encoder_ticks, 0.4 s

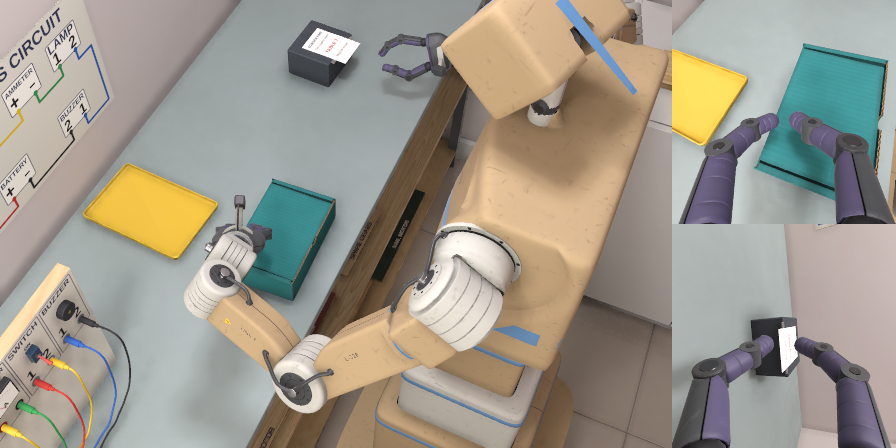R joints -24 56 -4 91 0 19 61, 423 -453 116, 90 32 -28, 33 -13 94, 20, tips 0 -18 146, 0 18 147. L joints 33 16 -18 83 -73 -30 123, 478 87 125, 33 -67 -67, -91 -42 -3, 9, tips 0 13 146, 0 -13 147. Torso joints 533. Base. Camera -65 800 1383, 25 -52 -82, -90 -44 0
1774,2680,1999,3080,2045,2268,2743,20,0,-18,146,0,18,147,2425,2235,1841,2987,1218,1711,3443,9,0,13,146,0,-13,147,533,0,0,2048

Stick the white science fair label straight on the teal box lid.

2026,2617,1860,2796,1997,2407,2609,20,0,-18,146,0,18,146,2425,2235,1841,2988,1218,1712,3443,10,0,13,146,0,-13,147,533,0,0,2048
